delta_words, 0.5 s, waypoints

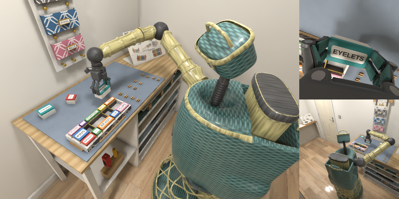R -287 646 839, 0 100 1, 42 -1 91, 98. Base. Camera 768, 2 66 75, 100 -3 0

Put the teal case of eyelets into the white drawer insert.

R right 12 down 14 near 201 tipnear 1 cw 5 close 6 B500500500
